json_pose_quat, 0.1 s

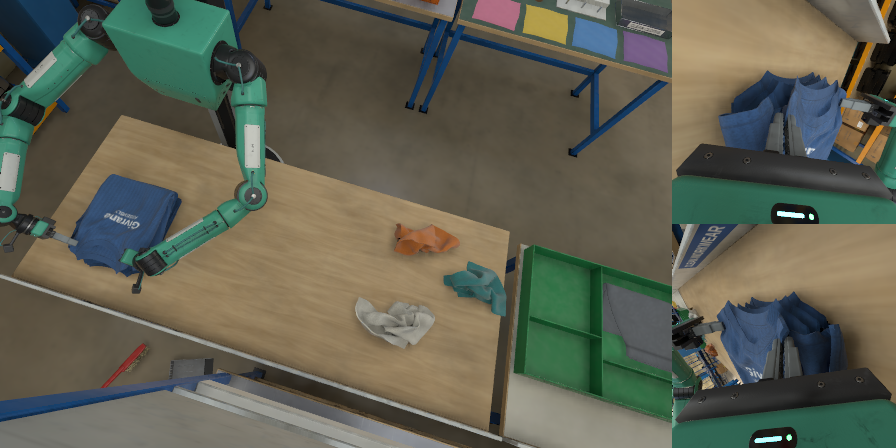R 717 -210 886, -1 71 -71, 1 -71 -71, 4. L 715 15 890, 2 -71 -71, 1 -71 71, 4. Base. Camera 844 722 2123, -38 -4 -93, -30 95 8
{"right": {"position": [0.717, -0.210, 0.886], "rotation": [0.383, -0.924, -0.006, 0.003], "gripper": 0.004}, "left": {"position": [0.715, 0.015, 0.890], "rotation": [0.382, 0.924, 0.010, 0.005], "gripper": 0.004}, "base": [0.000, 0.000, 0.000]}

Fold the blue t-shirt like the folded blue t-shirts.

{"right": {"position": [0.718, -0.215, 0.886], "gripper": 0.006}, "left": {"position": [0.717, 0.019, 0.890], "rotation": [0.383, 0.924, 0.010, 0.005], "gripper": 0.000}}
